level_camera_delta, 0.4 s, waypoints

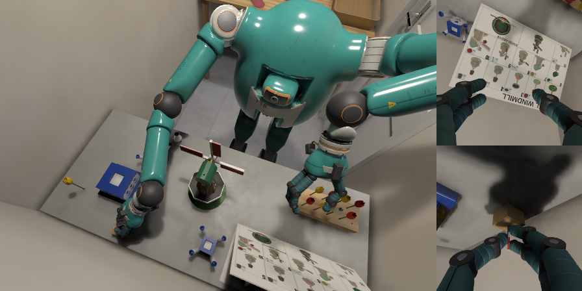R -307 772 85, -58 76 -28, 45 2 -89, 0, tips 0 -9 146, 12 8 147, -12 6 148. L 237 507 103, -9 78 -61, 100 10 -1, 63, tips 0 41 145, 12 -40 147, -12 -40 147. Base. Camera 832, 3 89 46, 100 -3 0

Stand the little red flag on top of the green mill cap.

R501469506500500500500t500513493i500491495m500489495 L501500500500500500501t500500500i500500500m500500500 B499500500
